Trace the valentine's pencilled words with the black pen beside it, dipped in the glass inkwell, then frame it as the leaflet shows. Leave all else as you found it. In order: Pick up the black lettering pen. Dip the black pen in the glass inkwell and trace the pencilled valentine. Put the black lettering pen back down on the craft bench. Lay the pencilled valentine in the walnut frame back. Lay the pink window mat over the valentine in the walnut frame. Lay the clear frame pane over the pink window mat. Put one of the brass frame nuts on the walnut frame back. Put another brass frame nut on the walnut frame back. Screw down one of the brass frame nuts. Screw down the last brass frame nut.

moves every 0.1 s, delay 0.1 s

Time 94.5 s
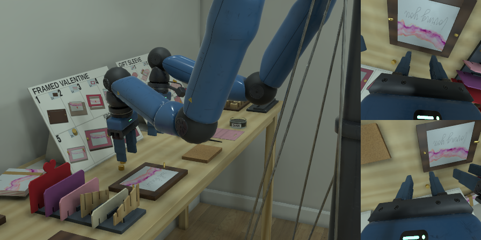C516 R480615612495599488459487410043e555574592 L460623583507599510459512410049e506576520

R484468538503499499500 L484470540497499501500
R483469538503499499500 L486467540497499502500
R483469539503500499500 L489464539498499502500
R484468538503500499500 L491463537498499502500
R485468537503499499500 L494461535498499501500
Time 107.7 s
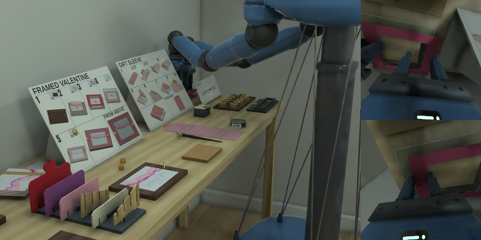C516 R509637852500600500458500409035e574589807 L495626819500600500458500409049e532583750

R504498504
R510498509
R515498514
R516500515
R514502514
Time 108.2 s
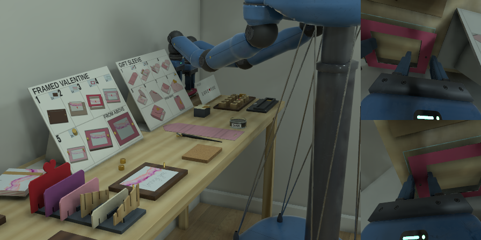C516 R514637857500600500458500409035e577591810 L495626819500600500458500409049e532583750

R508502507
hold
hold
hold
hold
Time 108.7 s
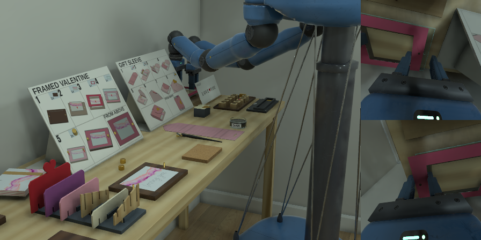C516 R516637859500600500458500409035e578591810 L495626819500600500458500409049e532583750

L508509501
L513518503
L510519502
L504515501
L501513500
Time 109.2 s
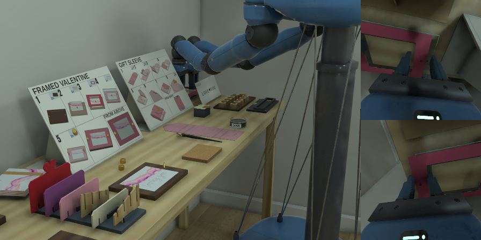C516 R516637859500600500458500409035e578591810 L498633820500600500458500409049e535586750

L500511499
L499508499
L500505500
L500502500
hold
